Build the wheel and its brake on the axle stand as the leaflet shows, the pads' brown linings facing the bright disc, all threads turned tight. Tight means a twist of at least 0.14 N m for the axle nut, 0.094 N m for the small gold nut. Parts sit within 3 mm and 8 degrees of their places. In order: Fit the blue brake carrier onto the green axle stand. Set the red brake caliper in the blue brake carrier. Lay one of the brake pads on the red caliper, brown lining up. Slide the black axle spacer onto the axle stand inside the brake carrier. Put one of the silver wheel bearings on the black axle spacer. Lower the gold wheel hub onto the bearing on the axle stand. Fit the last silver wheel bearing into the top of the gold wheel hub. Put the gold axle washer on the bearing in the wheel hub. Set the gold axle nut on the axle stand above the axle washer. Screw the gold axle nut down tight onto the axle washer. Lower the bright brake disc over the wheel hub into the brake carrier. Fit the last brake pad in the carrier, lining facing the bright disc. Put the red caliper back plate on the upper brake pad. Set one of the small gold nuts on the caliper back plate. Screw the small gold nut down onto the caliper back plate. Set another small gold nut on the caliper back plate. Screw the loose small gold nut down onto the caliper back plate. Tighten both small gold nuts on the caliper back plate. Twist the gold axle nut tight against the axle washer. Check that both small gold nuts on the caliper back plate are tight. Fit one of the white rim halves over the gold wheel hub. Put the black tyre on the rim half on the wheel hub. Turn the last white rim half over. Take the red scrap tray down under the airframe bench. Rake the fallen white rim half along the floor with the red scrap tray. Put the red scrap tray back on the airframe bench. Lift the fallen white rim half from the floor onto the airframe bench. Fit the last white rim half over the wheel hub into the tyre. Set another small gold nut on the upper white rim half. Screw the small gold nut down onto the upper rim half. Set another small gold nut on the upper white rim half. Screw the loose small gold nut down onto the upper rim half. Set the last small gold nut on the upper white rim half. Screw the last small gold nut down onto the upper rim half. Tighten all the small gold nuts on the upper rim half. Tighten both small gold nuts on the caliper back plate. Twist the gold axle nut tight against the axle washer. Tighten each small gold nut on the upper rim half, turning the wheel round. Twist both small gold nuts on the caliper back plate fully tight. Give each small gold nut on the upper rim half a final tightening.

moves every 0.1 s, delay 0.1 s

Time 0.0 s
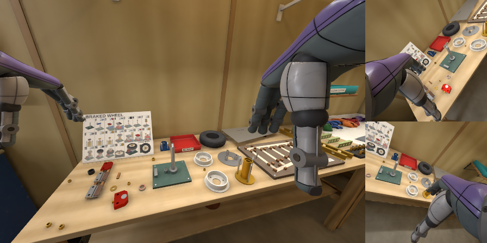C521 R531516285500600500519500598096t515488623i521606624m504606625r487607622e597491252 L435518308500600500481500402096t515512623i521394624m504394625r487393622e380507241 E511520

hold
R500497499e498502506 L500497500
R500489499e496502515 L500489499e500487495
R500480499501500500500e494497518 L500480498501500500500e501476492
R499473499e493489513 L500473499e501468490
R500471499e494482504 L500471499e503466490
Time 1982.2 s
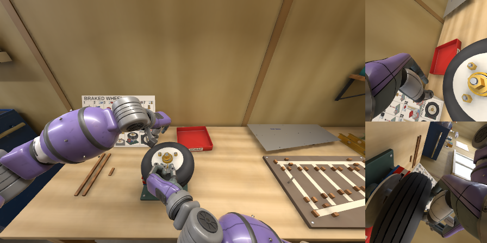C535 R487588316505524597400500505009t514530624i515564625m506544574r490540566e579595256 L478578349478592533435511425009t515470625i515436625m506456574r490460566e407553284 E500534

hold
hold
hold
Rt501505500i500496500
R499501500
Rt500505500i500496500
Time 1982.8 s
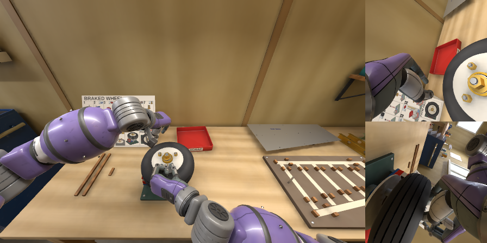C535 R487588316495524597400500495008t515531624i516563625m506544574r490540566e584591258 L478578349478592533435511425009t515470625i515436625m506456574r490460566e407553284 E500534

R499501500t500504500i500496500
Rt500503499i500497499e501498503
Rt501509497i501493497m500500498r500501498
Rt502514495i502488495m500500497r500500497
Ri502489496m500500497r500500497
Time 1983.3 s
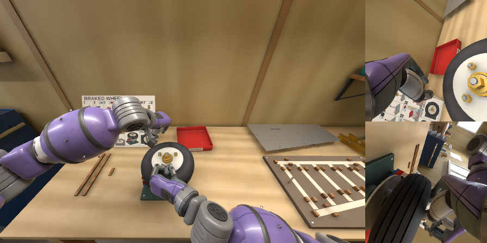C535 R487588316495524597400500495002t515534624i516559625m506544574r490540565e584591259 L478578349478592533435511425009t515470625i515436625m506456574r490460566e407553284 E500534

Ri502489496m500500497r500500497
Rm500500497r500500497
Rm500500497r500500497
Rm500500497r500501497
hold
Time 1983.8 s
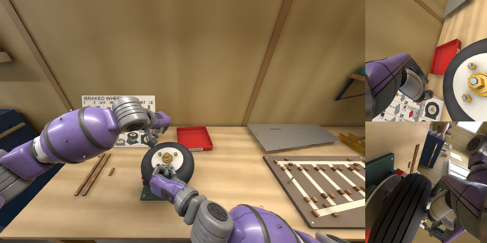C535 R487588316495524597400500495001t515535624i516558624m507544569r490540560e584591259 L478578349478592533435511425009t515470625i515436625m506456574r490460566e407553284 E500534

Rm500500497r500501498
hold
Rm500500497r500501498
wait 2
R500501500500501500500
R499501500500503500500
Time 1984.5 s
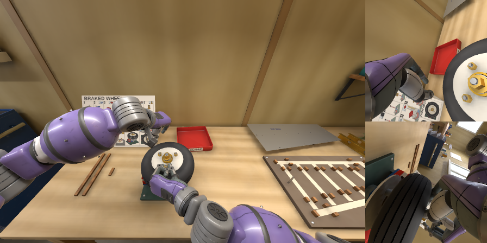C535 R487588316495524597400500495001t515535624i516558624m507544563r490542556e584591259 L478578349478592533435511425009t515470625i515436625m506456574r490460566e407553284 E500534

R499500500500506500500
R498500500500508500500
R498500500500510500500
R498500500500511500500
R498500500500511500500
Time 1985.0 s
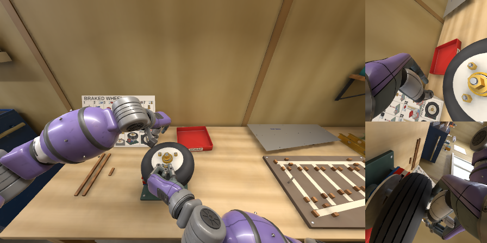C535 R487588316506524597400499506001t515535624i516558624m507544563r490542556e578595257 L478578349478592533435511425009t515470625i515436625m506456574r490460566e407553284 E500534

R498501500500509500500
R499500500500507500500
R499500500500505500500
hold
hold
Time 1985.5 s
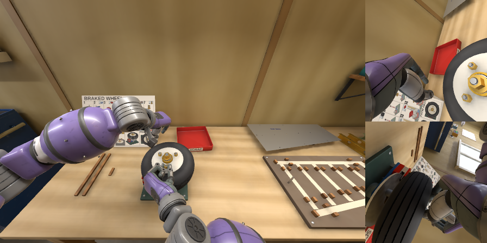C535 R487588316520524595402499521001t515535624i516558624m507544563r490542556e569600254 L478578349478592533435511425009t515470625i515436625m506456574r490460566e407553284 E500534

hold
R500500500500502500500
R499500500500504500500
R499501500500506500500
R499500500500509500500
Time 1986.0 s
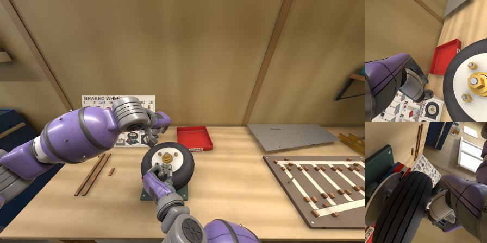C535 R487588316523524594403499524001t515535624i516558624m507544563r490542556e567600253 L478578349478592533435511425009t515470625i515436625m506456574r490460566e407553284 E500534

R498500501500510500500
R498500501500510500500
R499500500500508500500
R499500500500506500500
hold
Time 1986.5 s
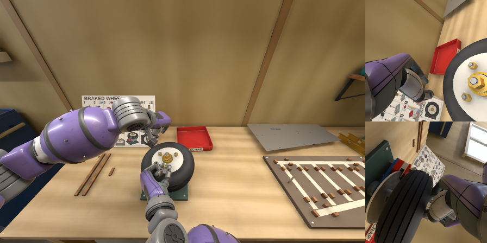C535 R486588316537524590408499539001t515535624i516558624m507544563r490542556e557603251 L478578349478592533435511425009t515470625i515436625m506456574r490460566e407553284 E500534

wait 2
Rt502510497m500501499r500501500
hold
Rt501505499i500496499
Rt500501500i500499500m500499501r500499500
Rt500500499i500500499
Rt500500499i500501499
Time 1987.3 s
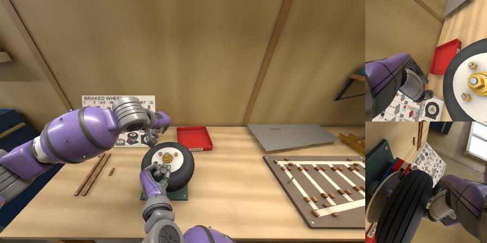C535 R486588316540524589409499541000t515536624i516557624m507545563r490543556e555603251 L478578349478592533435511425009t515470625i515436625m506456574r490460566e407553284 E500534

Rt500500499
hold
hold
Rt501502499
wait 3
Rt501503500i501498500
hold
Ri501497500
hold
Rt501503499
R501501501500499500500
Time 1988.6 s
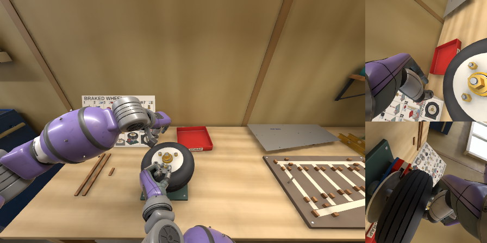C535 R486588316540524589409499541003t515534624i517560625m507544563r490542556e556603251 L478577349478592533435511425009t515470625i515436625m506456574r490460566e407553284 E500534

R501500500500494500500i500496499e513496506
R502499500500489499500t501504498i500496498
R503499500500487500500
R503499500500488500500i500496498
R502499499500492500500t500504499
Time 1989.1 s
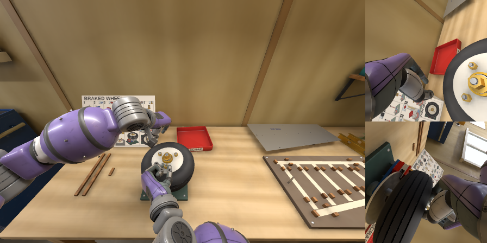C535 R486588316528524593404500529002t516535623i516559624m507544564r490542556e563601253 L478578349478592533435511425009t515470625i515436625m506456574r490460566e407553284 E500534

hold
Rt499503500
hold
R500500500i501494498
R500501500
R500502500
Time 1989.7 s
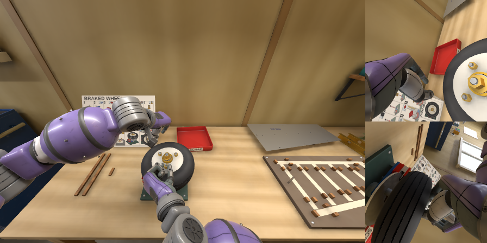C535 R487588316522524595403500522002t516535623i516560624m507544563r490542556e568600254 L478578349478592533435511425009t515470625i515436625m506456574r490460566e407553284 E500534

hold
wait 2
R500502501i501493499
hold
R500502500i501493498
hold
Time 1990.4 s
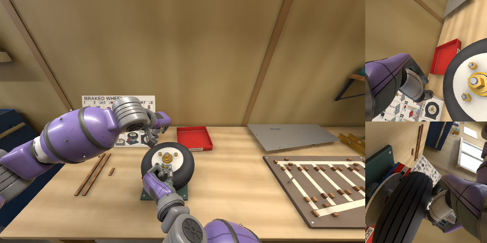C535 R486588316522524595403499522002t514535623i516559624m507544563r490542556e568600254 L478578349478592533435511425009t515470625i515436625m506456574r490460566e407553284 E500534

Rt501504498
hold
Rt501503499i501495498
Rt502503499i501496498
hold
R501501500
Rt502503499i501496498
hold
R500501500t502502499
Ri501496499
Rt502502500
hold
Rt502502500i501497499
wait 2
R500501500t502494500i500504500m500499503r500499503
Rt502491501i499507501m500500506r500499505
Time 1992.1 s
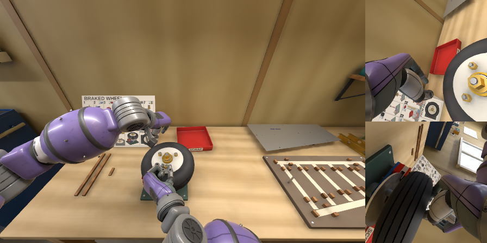C535 R487588316522524595403499522003t515534623i517560623m507544564r490542556e568600254 L478578349478592533435511425009t515470625i515436625m506456574r490460566e407553284 E500534

Rt502490501i499509502m500500506r500498506
Rt501491501i498509502m499500506r500499506
Rt502493501i499507501m499500502r500500505
Rt501494501i499505501m500500502r500500503
Rt502496501m500500502
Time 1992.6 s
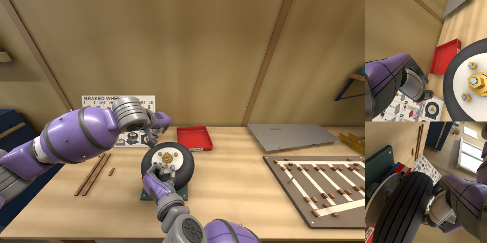C535 R486588316522524595403500522019t515523624i515571625m506544571r490540565e568600254 L478578349478592533435511425009t515470625i515436625m506456574r490460566e407553284 E500534

Rt501502500i500499500m500500503
Rt501510499i501491498m500500501r500500499
Rt502520496i503480495m500500497r500500497
R500500500t503529490i504472490
Rt504530488i505472488m500500497r500500497
R500500500t503524490i504478491m500500497r500500497
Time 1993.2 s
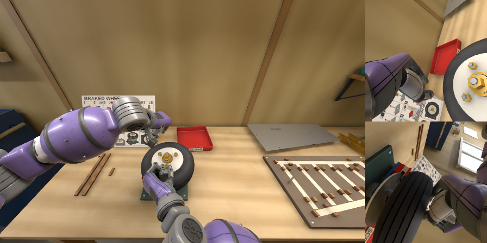C535 R487588316522524595403500522000t515536622i516559623m506543571r490540563e568600254 L478578349478592533435511425009t515470625i515436625m506456574r490460566e407553284 E500534

Rm500500497
Rt502517493i503485494m500500497r500500497
Rt501509497i501492497m500500497
Rt501501500i500499500m500500497r500501497
Rt500498501i499503501m500500497r500501497
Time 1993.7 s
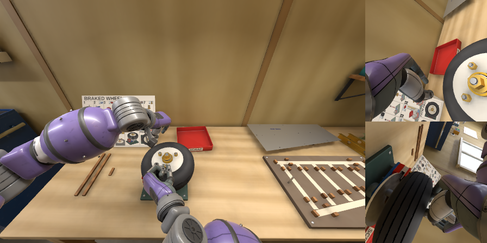C535 R486588316522524595403499522000t515538622i517556623m506543566r490540559e568600254 L478578349478592533435511425009t515470625i515436625m506456574r490460566e407553284 E500534

Rt501500500i500501500m500500499r500500499
Rt500502499i500498499m500500502r500499502
Rt500501499i501498499m500500502
Rt500501499i501499499
Rt501500500i501500500
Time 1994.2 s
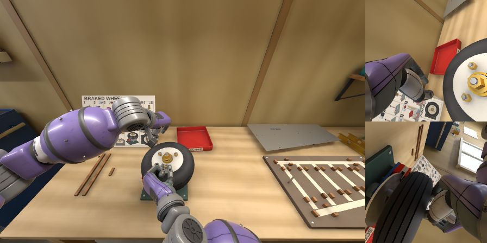C535 R487588316522524595403500522001t515535623i516559623m507543566r490540558e568600254 L478578349478592533435511425009t515470625i515436625m506456574r490460566e407553284 E500534

Rt500499500i500501500
Rt500498499i500502500
Rt500498499i500503500
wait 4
Rt500494502i498507502m500500508r500500507
Rt501496502i499505502
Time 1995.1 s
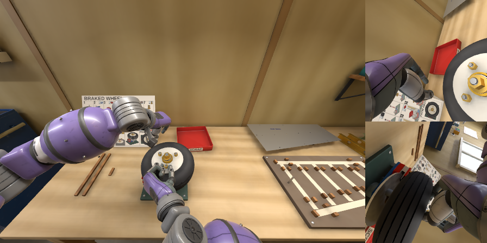C535 R487588316522524595403500522006t515532622i517562623m507543566r490540559e568600254 L478578349478592533435511425009t515470625i515436625m506456574r490460566e407553284 E500534

Rt500499502i499502501m500500504r500501503
Ri500498500m500501498r500501498
Ri500497500m500500497
Rm500500497r500500497
hold
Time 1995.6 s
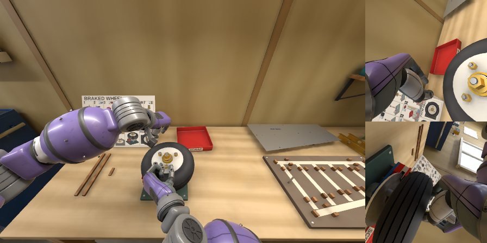C535 R487588316522524595403500522010t514530624i515566625m507544570r490541563e568600254 L478578349478592533435511425009t515470625i515436625m506456574r490460566e407553284 E500534

Rt501499500
Rt501498500i500501500r500500501
Rm500500501
Rm500500502r500500502
Rt501498500i500501500
Ri500501500m499500502
Ri500501500r500500501
hold
R500499500m500500501r500500501
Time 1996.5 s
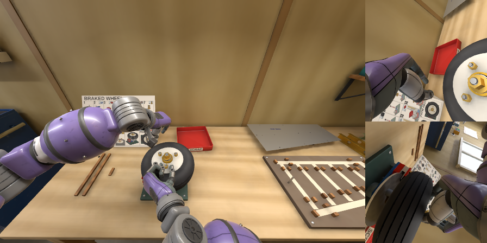C535 R487588316522524595403500522013t515527624i516567625m506543571r490541563e568600254 L478578349478592533435511425009t515470625i515436625m506456574r490460566e407553284 E500534

R500497500r500500501
R500495499t500499500
R500495499t500498500i500501500m500500502r500500502
R499496499
hold
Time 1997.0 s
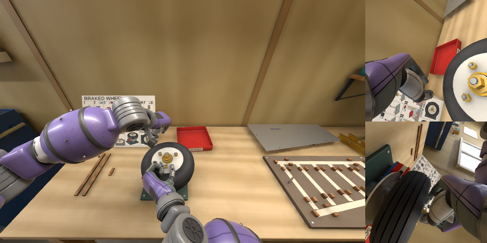C535 R487587316522524595403500522015t515526624i516568625m506543573r490541565e567600254 L478578349478592533435511425009t515470625i515436625m506456574r490460566e407553284 E500534

hold
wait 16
R500501501t500502500
R500503502t500504500i499497500
R500503502
R500502501t500503500i500496500
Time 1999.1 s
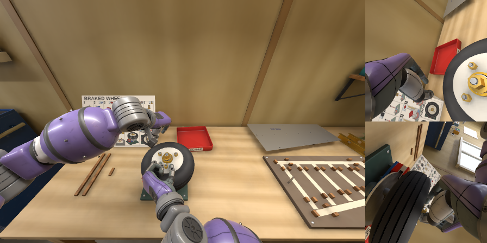C535 R486587317522524595403500522012t515528624i515567625m506543574r490541566e567600254 L478578349478592533435511425009t515470625i515436625m506456574r490460566e407553284 E500534

Rt500503500
R500501500t500500501i500499500
Rt500502500i500497500
Rt500507498i501492498m500501498r500500498
Rt499500500i499500500m500501501r500499500
Rt500498501i500503501m500500501r500500501
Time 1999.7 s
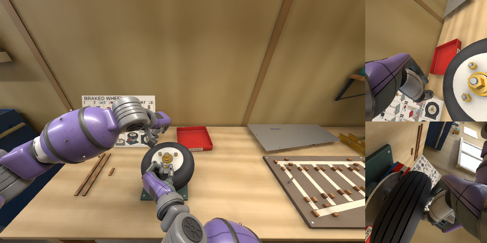C535 R486587317522524595403500522005t515532624i516561625m506543573r490541565e567600254 L478578349478592533435511425009t515470625i515436625m506456574r490460566e407553284 E500534

Rt500496501i499504501r500500501
Rt500498500
hold
hold
hold
hold
Rt500501500
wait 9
R501501499
hold
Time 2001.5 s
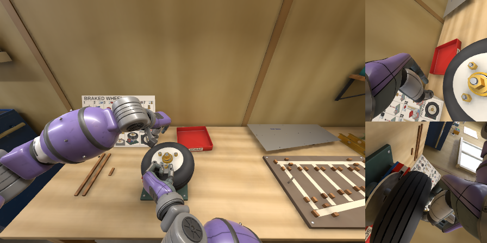C535 R486587317522524595403500522009t515530624i515564625m506543574r490540566e567600254 L478578349478592533435511425009t515470625i515436625m506456574r490460566e407553284 E500534

hold
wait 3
Rt500505500i501495500
hold
Rt500505500i501495500
Rt500504500i500499500
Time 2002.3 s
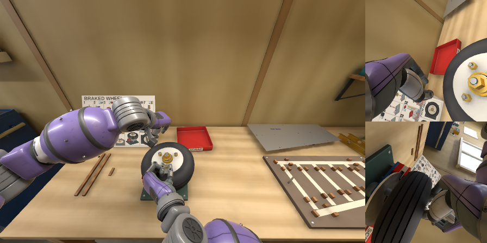C535 R487588316522524595403500522003t515534624i516560626m506543574r490540566e568600254 L478578349478592533435511425009t515470625i515436625m506456574r490460566e407553284 E500534

Rt500502499i500497499
Rt501506498i501492498m500500498r500500498
Rt501509496i502489496m500500497r500500497
Rt501509497m500500497r500500497
Rt501510497m500500497r500500497
Ri501490497m500500497r500500497
Rm500500497r500500497
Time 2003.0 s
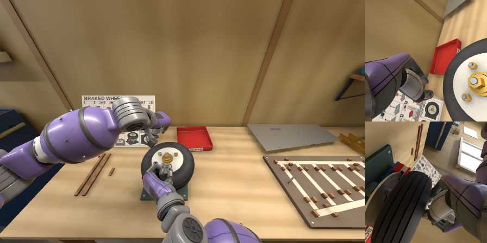C535 R487588316522524595403500522001t515535624i516559625m506544571r490540562e568600254 L478578349478592533435511425009t515470625i515436625m506456574r490460566e407553284 E500534

Rm500500497r500500497
hold
Rm500500497r500501497
hold
Rm500500497
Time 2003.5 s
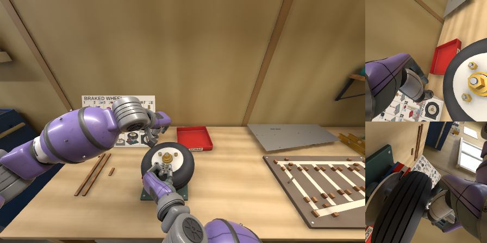C535 R487588316522524595403500522001t515535624i516559625m506544567r490541558e568600254 L478578349478592533435511425009t515470625i515436625m506456574r490460566e407553284 E500534

Rm500501498r500501499
hold
Rt501513496i502486495m500501499r500502499
R500500500500502500500
R499500500500504500500
R498500500500506500500t501513496
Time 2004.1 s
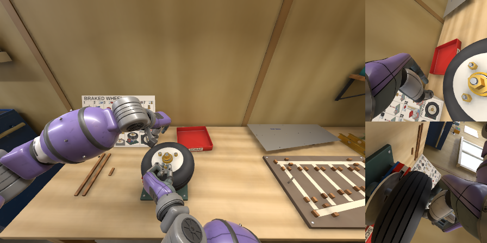C535 R487588316523524594403500524001t515536624i516559625m507545563r490544555e567600254 L478578349478592533435511425009t515470625i515436625m506456574r490460566e407553284 E500534

R498500500500508500500
R499500500500509500500
R499500500500508500500
R499500500500506500500
hold
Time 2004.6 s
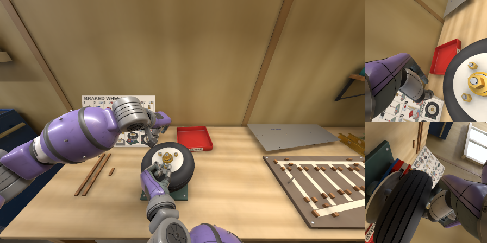C535 R486588316535524590407499537002t515535624i516558625m507545563r490544555e559603252 L478578349478592533435511425009t515470625i515436625m506456574r490460566e407553284 E500534

R500500500500502500500
hold
hold
R500500500500501500500
R500500500500503500500t502517494i503484494
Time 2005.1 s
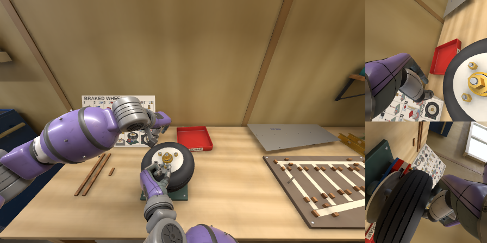C535 R486588317538524589408499539002t515535624i516558625m507545563r490544555e557603251 L478578349478592533435511425009t515470625i515436625m506456574r490460566e407553284 E500534

R499500500500506500500
R499500500500508500500
R499500501500508500500e484500500
R499500501500508500500
R499500500500507500500
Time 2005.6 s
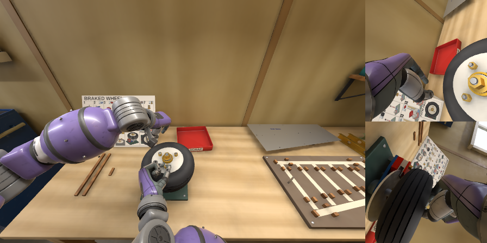C535 R486588317547524585413499549001t515535624i516558625m507545563r490544555e551604250 L478578349478592533435511425009t515470625i515436625m506456574r490460566e407553284 E500534

R499500500500505500500
hold
hold
R500500500500501500500t503519493i503482493
R500500500500503500500t503520493
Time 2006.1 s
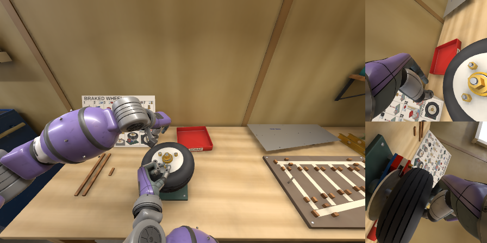C535 R486588317552524582416499554001t515535624i517558625m507545563r490544555e547604250 L478578349478592533435511425009t515470625i515436625m506456574r490460566e407553284 E500534

R499501500500505499500i502481492
R499501500499507499500t502519493
R499500501499508500500i502484493e486498504
R499500501500508500500e489496508
R499500501500506500500i503483493e493496510
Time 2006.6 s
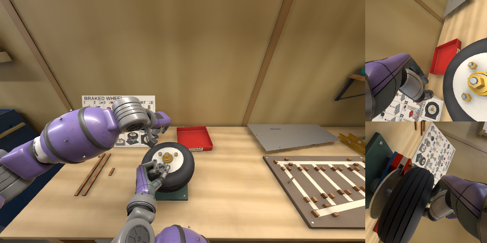C535 R486588317561525575422500563000t515537624i516555624m507545563r490544555e542604250 L478578349478592533435511425009t515470625i515436625m506456574r490460566e407553284 E500534

R500500501500504500500
hold
Re500498503
hold
hold
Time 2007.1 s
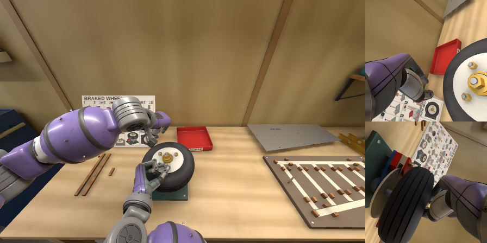C535 R486588317564524573425500566000t515536624i516556625m507545563r490544555e539602253 L478577349478592533435511425009t515470625i515436625m506456574r490460566e407553284 E500534

hold
Rt502516495i503486495
Rt501506498i501495498
Rt500500499i500500499
Rt500499500i499500500
Rt500499500i499501500
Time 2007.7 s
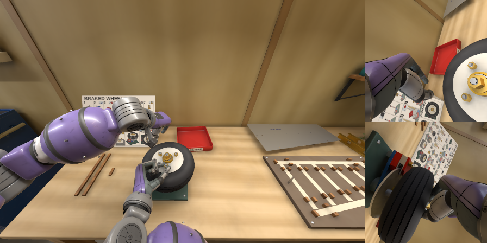C535 R486588317564524573425500566003t514533624i516559625m507545563r490544555e540602253 L478578349478592533435511425009t515470625i515436625m506456574r490460566e407553284 E500534

Rt500498500i499501500
Rt500496500i499503500
Rt500497500i499503500
Ri500502499
Ri500501500m500498503r500498504
Rt501500500m500499503r500499505
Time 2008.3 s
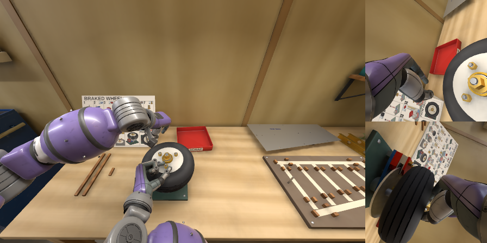C535 R486588317564524572425500566009t514530624i515562625m507545563r490544556e540602253 L478578349478592533435511425009t515470625i515436625m506456574r490460566e407553284 E500534

R500499500m500499507r500499505e501499504
Rm500501505r500499505e502498507
R500499500t500501500m500500503r500499505
R500499500m500500502r500499504
Rm500500502
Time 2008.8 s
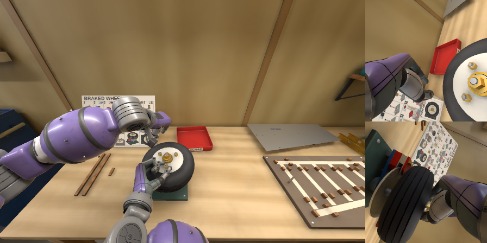C535 R486587317564524573425500566008t515530624i515563626m507544570r490541564e540601255 L478578349478592533435511425009t515470625i515436625m506456574r490460566e407553284 E500534

Rm500500502r500499501
Rm499500502
Rm499500502
Rm500500502
R500500500500497500500
R501500499500493500500m500500501
R503500499500487500500
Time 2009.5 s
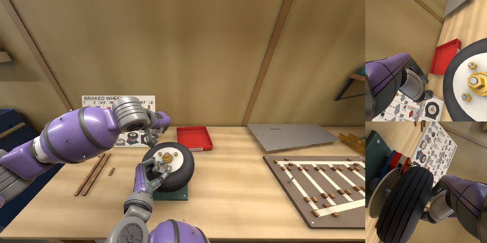C535 R486587317562524574423500564008t515531624i515563626m506543574r490540566e541601255 L478578349478592533435511425009t515470625i515436625m506456574r490460566e407553284 E500534

R503500499500481500500
R504500499500475500500e551494509
R505500498500470500500e563487512
R506500499500467500500e571478514
R506500499500466500500e571469514
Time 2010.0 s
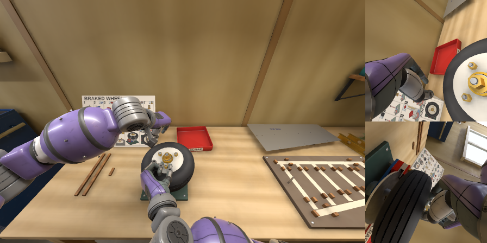C535 R486587317527524593404500528008t515531624i515563626m506543574r490540566e562599258 L478578349478592533435511425009t515470625i515436625m506456574r490460566e407553284 E500534

R506500500500466500500e569461515
R506500501500468500500e560456514
R505500501500472501500e547456512
R505500502500476501500e535459511
R504500502499483500500e522470509
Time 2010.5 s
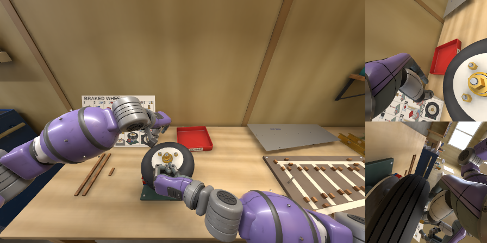C535 R487587316474524594404500473008t515530625i515563626m506543574r490540566e593580265 L478578349478592533435511425009t515470625i515436625m506456574r490460566e407553284 E500534

R502500502499490500500e512480507
R501500501500495500500
hold
hold
hold
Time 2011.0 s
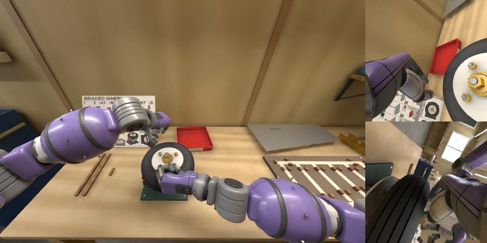C535 R487587317461524589408499460008t515530625i515563626m506543574r490540566e600571267 L478578349478592533435511425009t515470625i515436625m506456574r490460566e407553284 E500534

hold
R499501500
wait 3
Rt500505500i500494500
hold
Rt500505500i501494500
Rt500502500
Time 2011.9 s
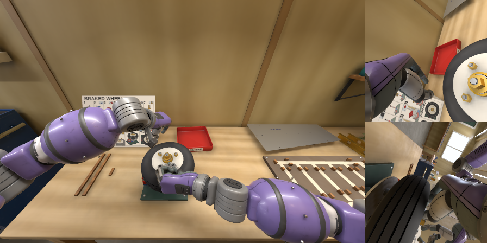C535 R487588317461524589408500460003t515533625i516559626m506543574r490540566e600571267 L478578349478592533435511425009t515470625i515436625m506456574r490460566e407553284 E500534

Rt501506498i501494498m500500499
Rt501511496i501490496m500500497r500500497
Rt501512496i502489496
Rm500500497r500500497
Rm500500497r500500497
Rm500500497
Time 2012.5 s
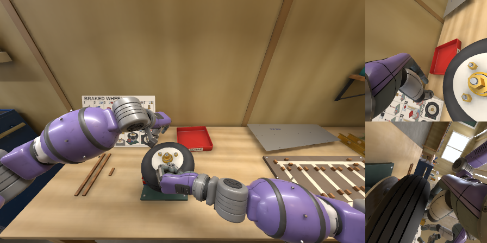C535 R487588317461524589408500460001t515534624i516557626m506544571r490540563e600571267 L478578349478592533435511425009t515470625i515436625m506456574r490460566e407553284 E500534

Rm500500497r500500497
R500500499500501500500t501513496i501488496m500500497r500501497
R499500499500502500500t501514496m500500497
R499500499500504500500i502487495m500500497r500501498
R499500499500507500500m500500497r500501498
